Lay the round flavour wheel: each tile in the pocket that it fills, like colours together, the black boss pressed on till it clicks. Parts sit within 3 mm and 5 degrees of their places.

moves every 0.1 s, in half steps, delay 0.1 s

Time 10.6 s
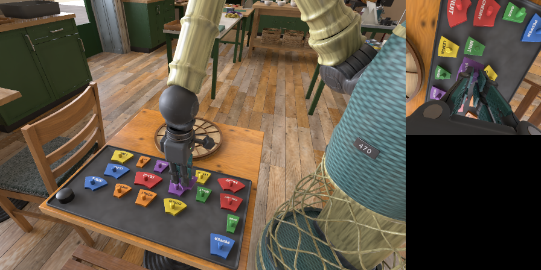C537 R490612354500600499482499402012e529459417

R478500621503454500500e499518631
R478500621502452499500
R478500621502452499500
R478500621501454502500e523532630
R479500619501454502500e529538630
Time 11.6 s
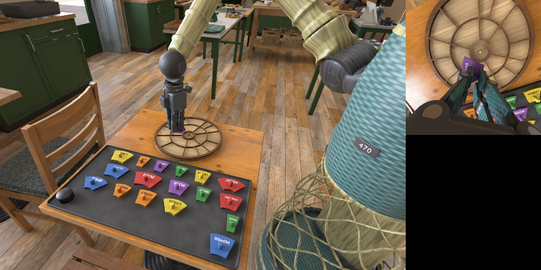C537 R479613417500600499563499423012e542479486

R491522537503480500500e503522523
R496530518503490500500e491516505
R498532507501496502500e485512497
R498522501e488506494
R500510500e495504497
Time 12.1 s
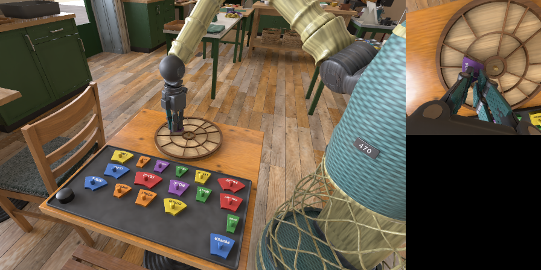C537 R478620422500600500571500429012e540483489

R502502499
hold
hold
hold
R503500495
R507502489
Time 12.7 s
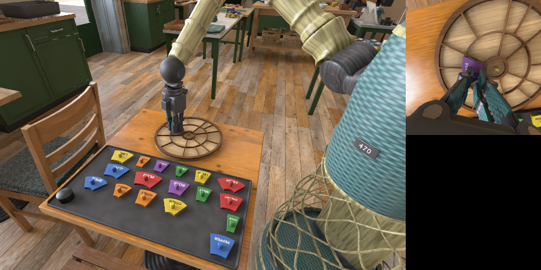C537 R478621422500600499571500429012e540483488

R505508491
R502514496
R500514500
R500514500
R500522500500500500500
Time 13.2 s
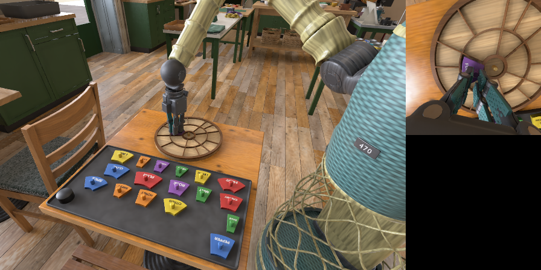C537 R479622421500600500571500429012e538483486

R500526500
hold
R501524502
hold
hold
R501514502e497508505
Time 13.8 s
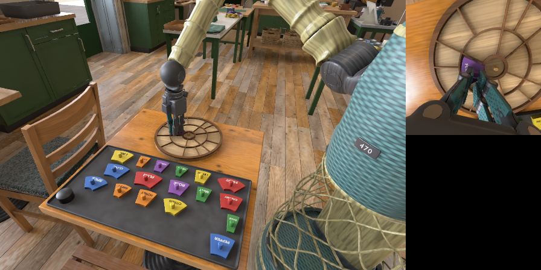C537 R479623420501600500571500430012e537484486

R501506502e503502508
R501502502e504500505
R500498500
R500498500
hold
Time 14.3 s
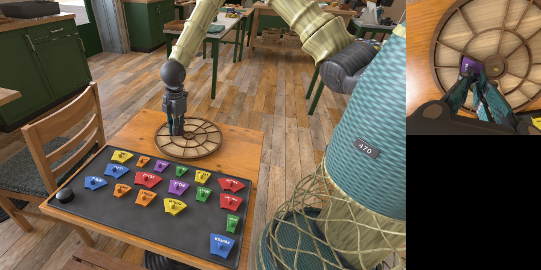C537 R478623421500600500571500429012e538484487

R502498499
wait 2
R502502499500502500500
R502506499
R502510499
R502518499
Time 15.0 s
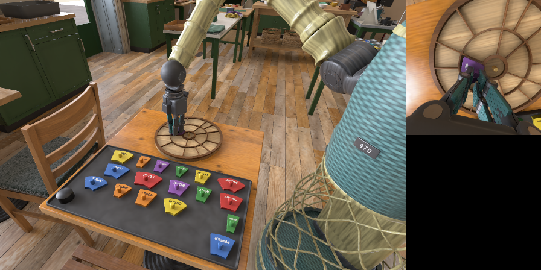C537 R479623421500600500570500429012e538484486

R502524499
R502528499
hold
R500528497
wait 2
R500518497
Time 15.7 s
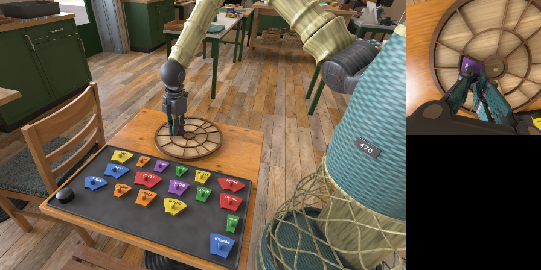C537 R479623421501600500570500429012e537484486

R502508499
R502504499e502504506
R502500499
hold
R502500499
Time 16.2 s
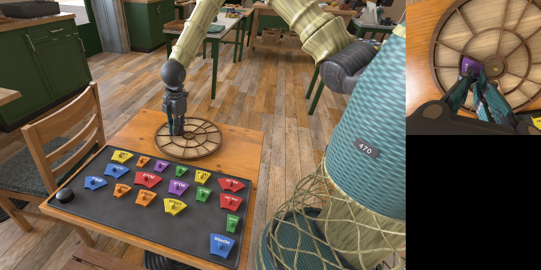C537 R479623420500600500570500429012e538484487

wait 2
R501502502
R501504502
R501510502
R500518500
R500524500
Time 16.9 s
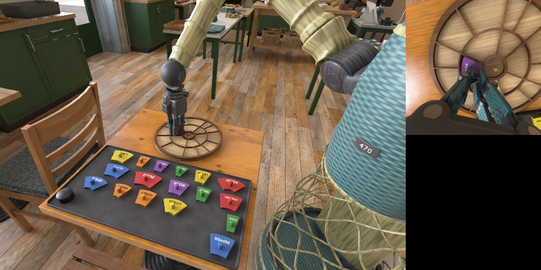C537 R479623421500600500570500429012e538484487

R500528500
R500530500
hold
R499530498
hold
R499528498
R500520500
R500510500
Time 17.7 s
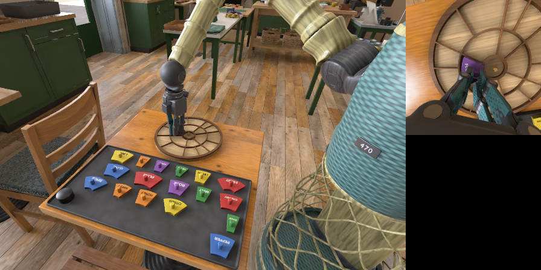C537 R479623421501600500570500429012e537484486

R500504500
R500502500e503504508
R500500500
hold
hold
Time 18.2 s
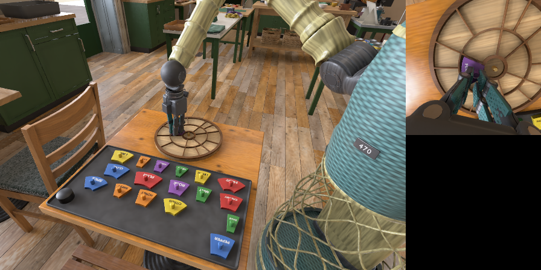C537 R479623421500600500570500429012e538484487

hold
R502502499
R502506499500498500500
R502512499
R500520500
R500526500
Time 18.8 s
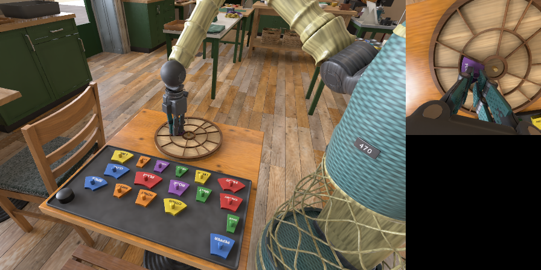C537 R479623421501600500571500430012e537484487

R500530500
R500532500
hold
R499532498
hold
R499530498
R500522500
R502512499
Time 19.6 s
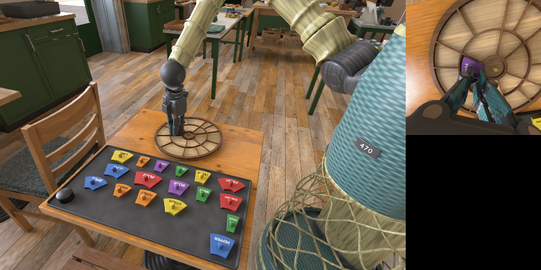C537 R479623421501600500571500430012e537484486

R502506499
R500502500
hold
hold
R500504500e498506504
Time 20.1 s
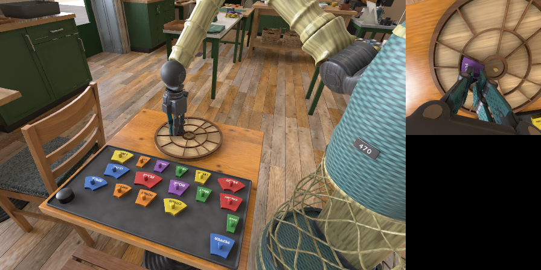C537 R479623421500600500571500430012e538483486

R500508500e497508505
R500514500
R500522500
R500528500
R500532500
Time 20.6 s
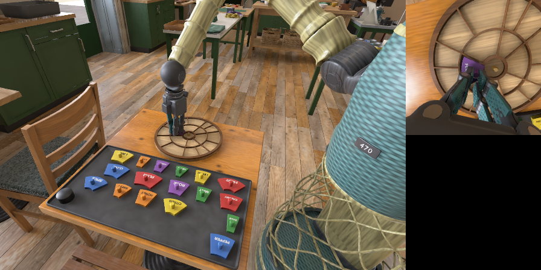C537 R479623421501600500571500430012e537484486

hold
hold
R500522500
R500512500
R500508500
R500504500
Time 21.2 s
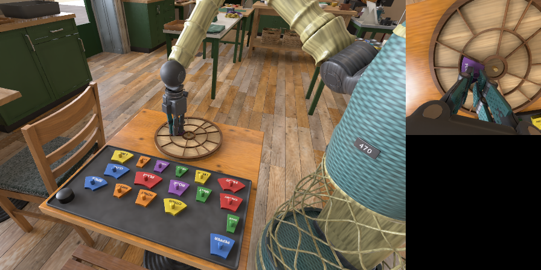C537 R479623421501600500571500430012e538484486

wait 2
R500494500e505502506
R500488500e509502511
R498488504e508498507
R497492505e504498505
R498498504
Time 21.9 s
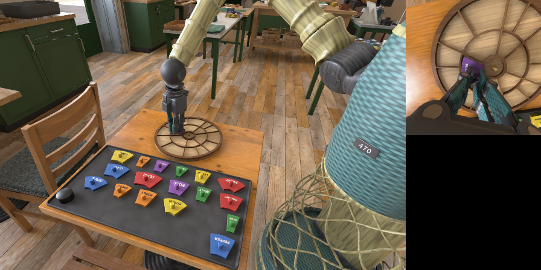C537 R479621421500600500571500429012e539483488

hold
R500500500
hold
hold
hold
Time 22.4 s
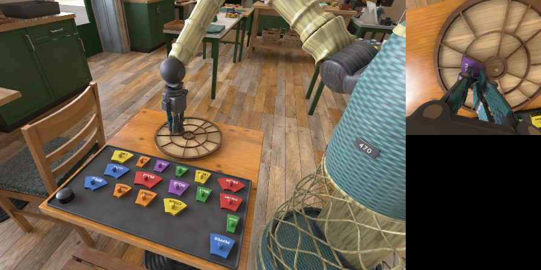C537 R478621422500600500571500429012e539484488

R502502499
R502504499
R500510500
R500514500
R500514497
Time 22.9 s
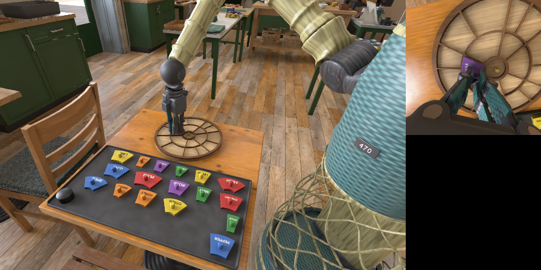C537 R478623422500600500571500429012e538484488

R500512497
hold
hold
R500502500500500500510
hold
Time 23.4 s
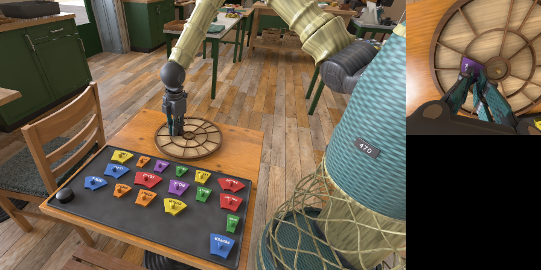C537 R478624422500600500571500430017e537484487

hold
hold
R502500499
R502484499
R500466497e521490514
R509456488500506500500
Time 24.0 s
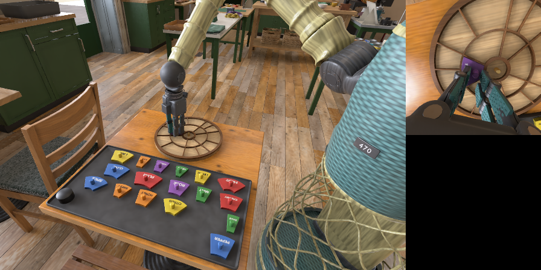C537 R478623422500600500571500429022e538484487

R517462476500514500508
R533472454500524500500
R546482433500532500500e494454444
R560490415500540500500e485448423
R569496403500544500500e480444401
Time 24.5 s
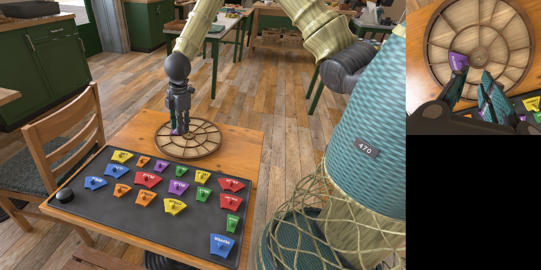C537 R486614410500600500555500416030e540472476

R572498397499544498500e481442385
R574498396499546498500e485444374
R575498398499546498500e492446367
R575500398497546500500e498452362
R574500396497546500500e507456357
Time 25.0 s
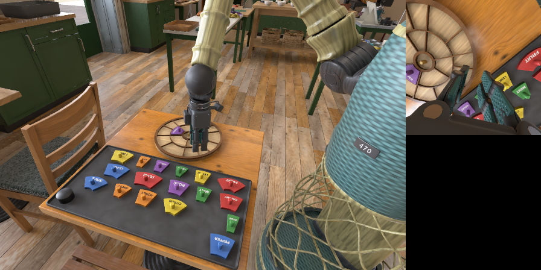C537 R506614382500600501515501401030e536456439

R572500397499544498500e514462356
R564504409499540498500e519474368
R553512428497536500500e517484385
R534520450497528500500e508496410
R519524470499518498500
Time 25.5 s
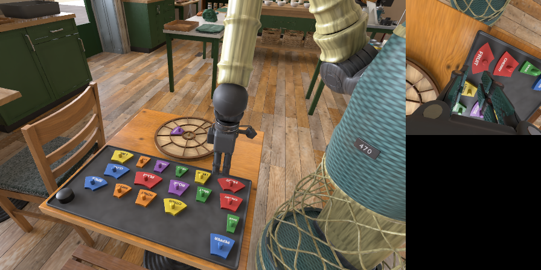C537 R522616359499600501477501403030e541449403

R509520485499510498500
R503510495
hold
R500500500
hold
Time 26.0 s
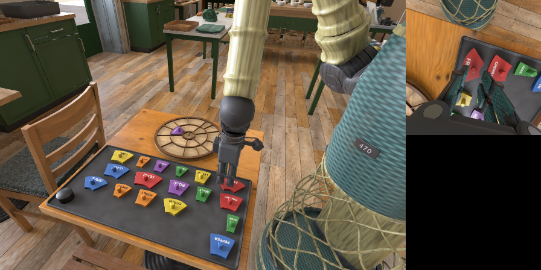C537 R524620356500600500471500404030e540450398

hold
R502516503
R504530505
R502528503
R501516502
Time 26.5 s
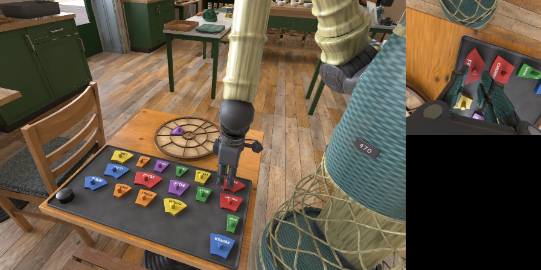C537 R525624357500600500471500404030e539452392

R501506502
hold
hold
R500500500500500500470
hold
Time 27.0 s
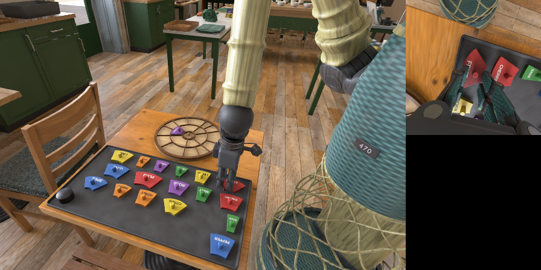C537 R525625357500600500471500404030e538452390

hold
hold
hold
hold
R502482499
R500462500500498500500
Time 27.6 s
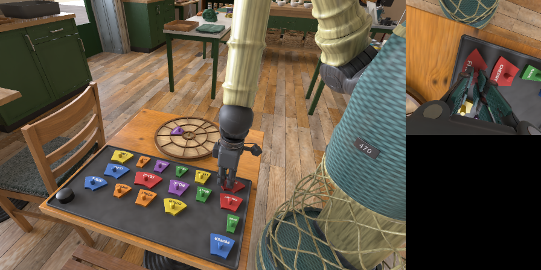C537 R525625357500600500471500404012e539452392

R495450509500486500500e508480588
R488452520500468500500e498492614
R472462535500444500500
R462474548500424500500
R455482559500412500500e469546662
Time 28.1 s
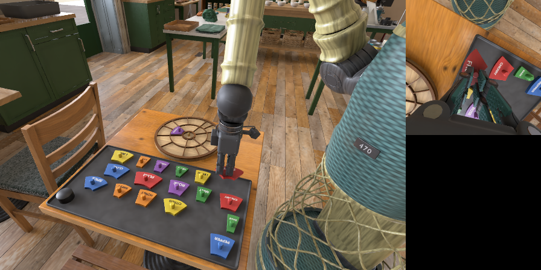C537 R520613363500600500503500400012e538452424

R451488564500410500500e474556658
R450494565501410502500e483562643
R451498564501412502500e491562627
R451500564503414500500e498562614
R451500561502414503500e504560602
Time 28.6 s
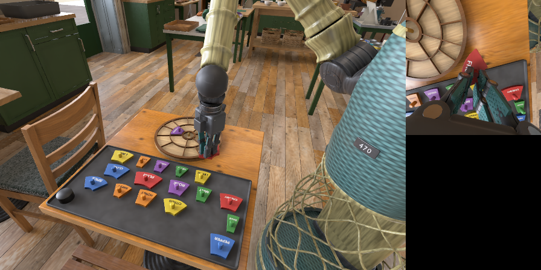C537 R507611380501600499576499435012e534469464

R454502561501414502500e509560595
R451500561501416502500e511558585
R453500560501416502500e513556579
R453500560501416502500e516556572
R455502559501416502500e517554563
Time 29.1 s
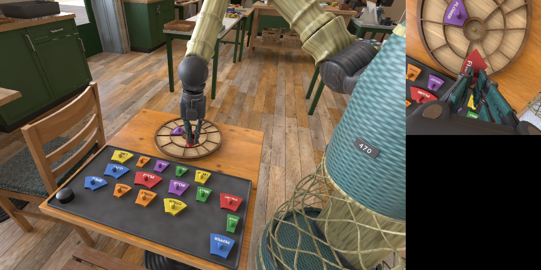C537 R494611397501600499599499510012e538485488

R458504556501416502500e516552556
R467514542502430503500e507542538
R480524526503450500500e495534519
R489530511503472500500e489520506
R497530502501488502500
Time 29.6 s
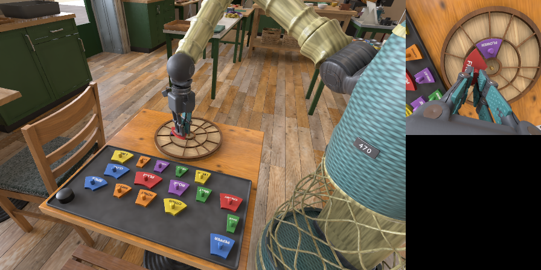C537 R486615409501600500575499566012e539497498

R500524500
R502512499
hold
hold
hold
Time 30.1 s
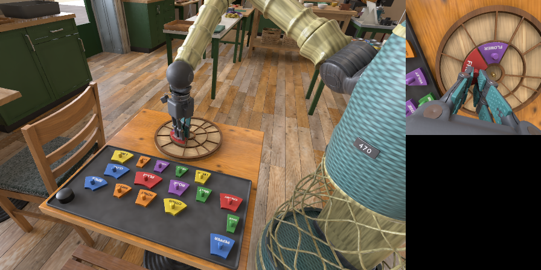C537 R485619409500600500573500568012e537497497

R502504499
R502508499
R502510499
R502508499
R502512499
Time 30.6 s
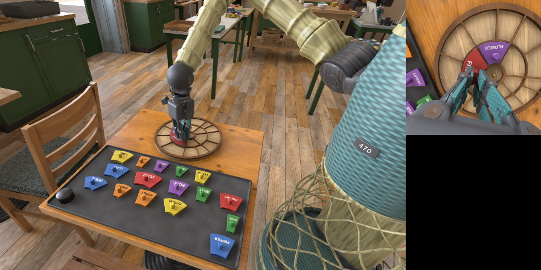C537 R486621409500600500573500568012e537497496

R502514499
R500510500
hold
hold
R502500499500500500510
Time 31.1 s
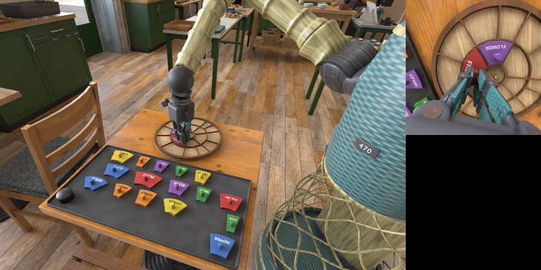C537 R486623409500600500573500568012e535498495

hold
hold
hold
R499496498
R499480498
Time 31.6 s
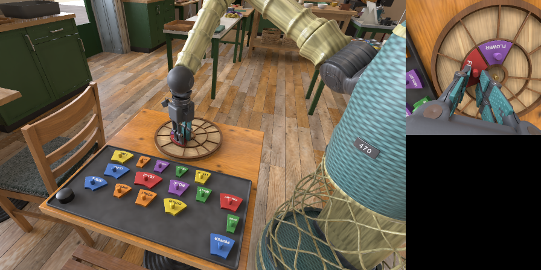C537 R486623409500600500573500568022e535498495

R500464497e516494510
R503458488
R502462470500500500508
R500476444
R502492422e457472432
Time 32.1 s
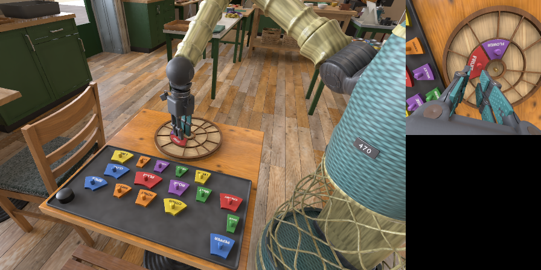C537 R486614403500600500573500568022e535493492

R502498399e444472412
R501498385e440472397
R503500378e442474388
R503500375e448480386
R503498378e453484389
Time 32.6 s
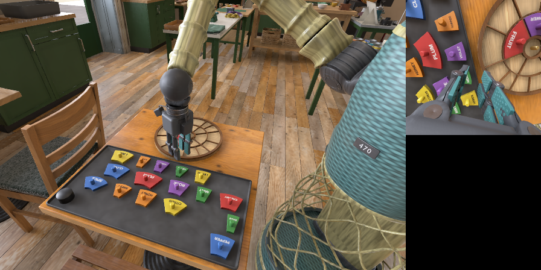C537 R486614372500600501573499568030e520485463

R502498379e459490390
R503500378e465494390
R502500379e469500392
R501502392e474502406
R503508414e481506424
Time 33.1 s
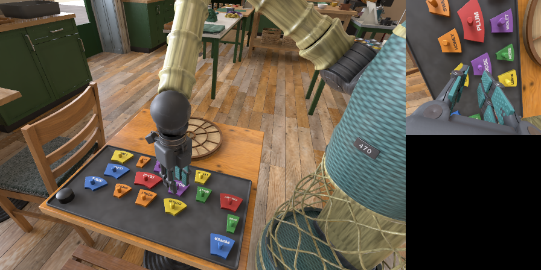C537 R487615340500600501573499568030e510484433

R501516443
R498522466
R499518483
R499512496
R500504500
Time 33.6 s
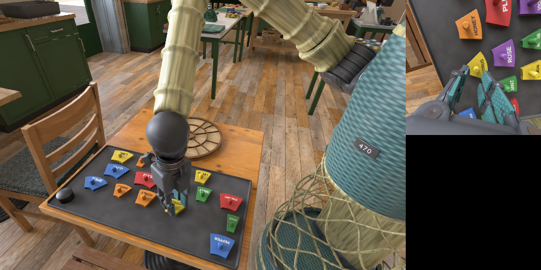C537 R487619331500600500573500568030e507486423

hold
hold
R501516502
R504532505
R504532502
R502518499
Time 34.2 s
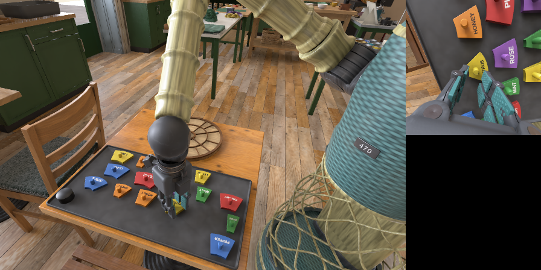C537 R487624332500600500573500568030e506488421

R500508500
hold
hold
R502498499500500500470
R502498499
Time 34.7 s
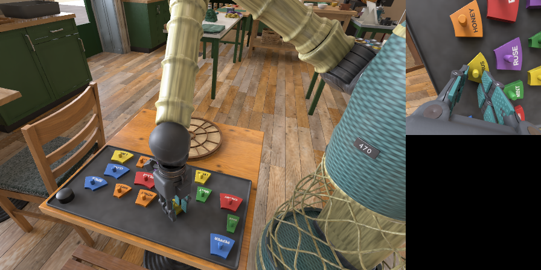C537 R487625332500600500573500568030e506488421

hold
hold
hold
hold
R500480500e503496513
R501460502
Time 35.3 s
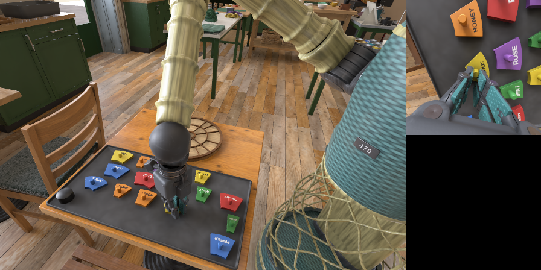C537 R488625332500600500573500568012e506488422

R503450513500508500500
R505452529500520500500
R508462555500534500500
R512472580500546500500e535466567
R516480604500556500500
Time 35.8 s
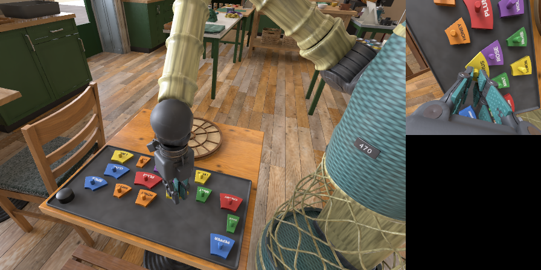C537 R489613341500600500585501553012e514479434

R518486620502562499500
R519492625502564499500e555468589
R519496625502566499500
R519500628502566499500
R518500626502564499500e562476579
